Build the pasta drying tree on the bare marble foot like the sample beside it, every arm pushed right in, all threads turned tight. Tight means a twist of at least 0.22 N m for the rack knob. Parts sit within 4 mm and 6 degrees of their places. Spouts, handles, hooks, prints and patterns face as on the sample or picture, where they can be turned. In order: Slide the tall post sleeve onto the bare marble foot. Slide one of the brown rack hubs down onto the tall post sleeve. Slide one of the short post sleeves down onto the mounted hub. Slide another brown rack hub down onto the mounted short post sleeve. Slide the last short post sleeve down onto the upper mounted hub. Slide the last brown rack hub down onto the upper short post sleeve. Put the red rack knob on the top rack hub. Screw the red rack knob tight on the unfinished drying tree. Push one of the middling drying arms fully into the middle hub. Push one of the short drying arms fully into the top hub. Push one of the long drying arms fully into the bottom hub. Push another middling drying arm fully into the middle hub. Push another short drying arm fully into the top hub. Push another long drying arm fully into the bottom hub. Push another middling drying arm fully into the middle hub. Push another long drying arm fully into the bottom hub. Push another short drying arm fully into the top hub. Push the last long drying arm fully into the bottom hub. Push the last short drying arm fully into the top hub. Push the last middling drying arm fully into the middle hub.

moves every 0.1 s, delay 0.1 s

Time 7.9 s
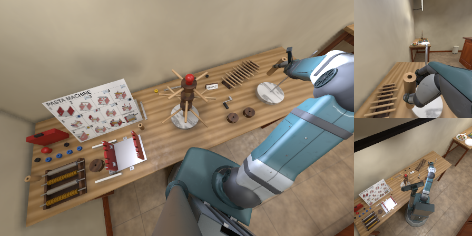C565 R647624393487570570598499519022t515526624i524562625m506564625e581547286

R525449513501503500500
R527450512501503501500
R530452509501503500500
R534454506500504500500
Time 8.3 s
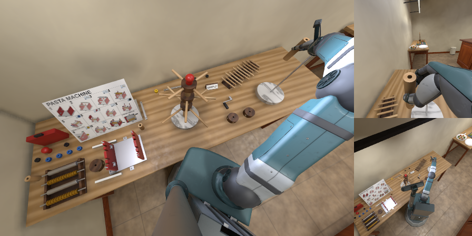C565 R658601399489569571599500515022t515526624i524562625m506564625e583548287

R536460502500504500500
R537468498499504499500
R530478496
R519489496500502499500
